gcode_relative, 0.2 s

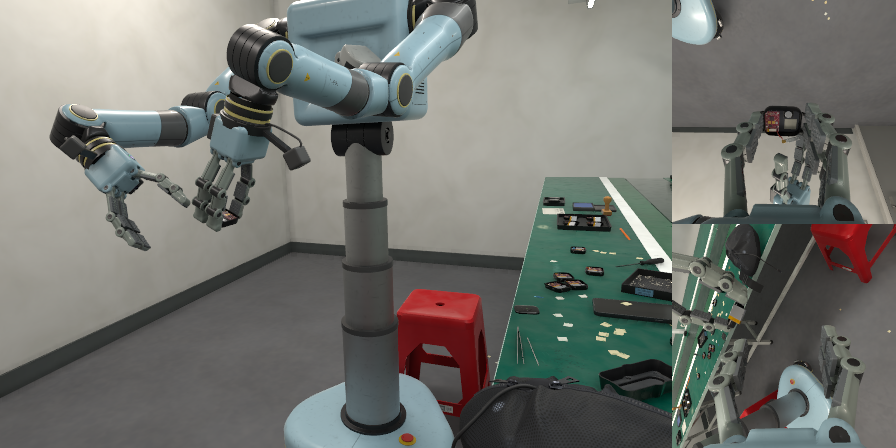R 640 -74 226, 5 76 -64, 53 -56 -63, 76. L 621 29 239, -3 -42 -91, 100 -6 -1, 45. Camera 1142 469 354, -88 -43 -20, -43 90 -5

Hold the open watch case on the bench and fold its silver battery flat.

T2 G91 G1 X0.0 Y0.0 Z0.0 A0.0 B0.0 C0.0 S36.2
